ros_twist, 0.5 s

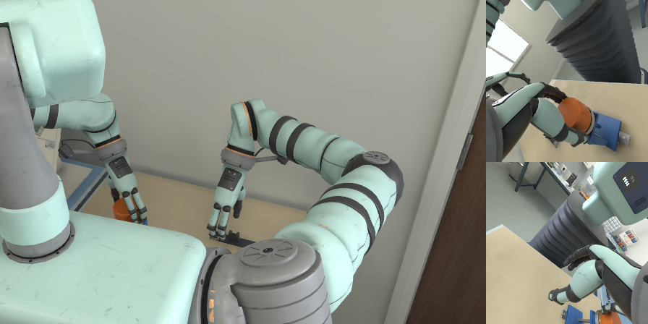R 402 -83 186, 0 2 -100, -97 24 1, 50, tips 12 8 105, 18 70 105, 3 70 106. L 419 139 153, 0 1 -100, 57 82 1, 64, tips 13 -1 104, 17 -77 105, 4 -77 105. Base. Camera -299 -282 931, 75 19 -63, 25 -97 1

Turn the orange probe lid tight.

right_twist: {linear: {x: 0.000, y: 0.001, z: 0.000}, angular: {x: 0.00, y: 0.00, z: 0.00}}
right_gripper: {position: 0.050}
right_thumb: {thumb_x: 0.000, thumb_y: 0.000, thumb_z: 0.000}
right_index: {index_x: 0.000, index_y: 0.000, index_z: 0.000}
right_middle: {middle_x: 0.000, middle_y: 0.000, middle_z: 0.000}
left_twist: {linear: {x: 0.003, y: -0.001, z: -0.001}, angular: {x: -0.01, y: 0.00, z: 1.73}}
left_gripper: {position: 0.064}
left_thumb: {thumb_x: 0.000, thumb_y: 0.000, thumb_z: 0.000}
left_index: {index_x: 0.000, index_y: 0.000, index_z: 0.000}
left_middle: {middle_x: 0.000, middle_y: 0.000, middle_z: 0.000}
cmd_vel: {linear: {x: 0.000, y: 0.000}, angular: {z: 0.000}}
